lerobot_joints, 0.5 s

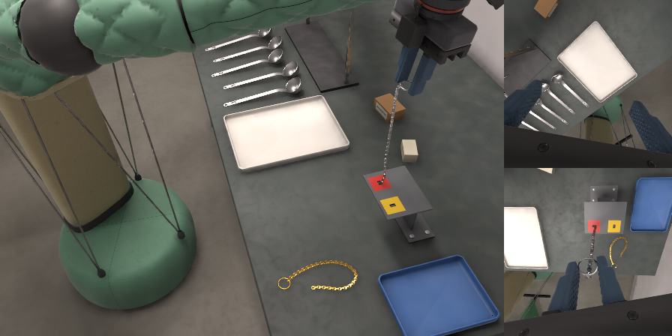R joints 99 -3 -88 44 98 -104 -19, 951 164 350, -12 -4 -99, 92 -39 -9, 23. L joints 111 59 -94 115 -75 98 -123, 678 299 377, 0 0 -100, 0 -100 0, 110. Torso joints 705. Camera 1171 -408 790, -49 48 -73, 75 65 -7
{"right_j1.pos": 99.5, "right_j2.pos": -3.4, "right_j3.pos": -87.7, "right_j4.pos": 43.8, "right_j5.pos": 98.4, "right_j6.pos": -103.8, "right_j7.pos": -18.9, "right_grip.pos": 21, "left_j1.pos": 110.8, "left_j2.pos": 58.7, "left_j3.pos": -93.7, "left_j4.pos": 114.8, "left_j5.pos": -74.8, "left_j6.pos": 98.1, "left_j7.pos": -123.1, "left_grip.pos": 100, "t1.pos": 704.7}

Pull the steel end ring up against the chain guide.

{"right_j1.pos": 99.1, "right_j2.pos": -3.2, "right_j3.pos": -87.7, "right_j4.pos": 44.2, "right_j5.pos": 98.1, "right_j6.pos": -103.5, "right_j7.pos": -18.8, "right_grip.pos": 18, "left_j1.pos": 110.8, "left_j2.pos": 58.7, "left_j3.pos": -93.7, "left_j4.pos": 114.8, "left_j5.pos": -74.8, "left_j6.pos": 98.1, "left_j7.pos": -123.1, "left_grip.pos": 100, "t1.pos": 704.7}
